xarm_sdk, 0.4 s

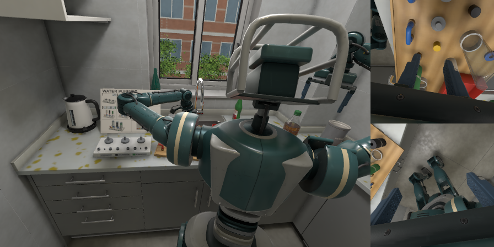R 280 -249 459, 0 1 -100, -47 -88 -1, 110. L 436 253 156, 7 -23 -97, 99 14 3, 40. Base. Camera -428 116 686, 85 17 -50, 24 -97 7
right.set_servo_cartesian([280.2, -248.8, 459.3, -179.6, -0.1, -28.2])
right.set_gripper_position(850)
left.set_servo_cartesian([435.8, 253.3, 155.8, 177.9, 13.9, 97.5])
left.set_gripper_position(306)
base.move(0.0, 0.0, 0.0)

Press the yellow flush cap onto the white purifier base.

right.set_servo_cartesian([280.4, -248.5, 459.4, -179.7, -0.1, -28.1])
left.set_servo_cartesian([456.6, 231.4, 102.4, 179.7, 17.8, 106.9])
base.move(-0.1, 0.1, 0.0)
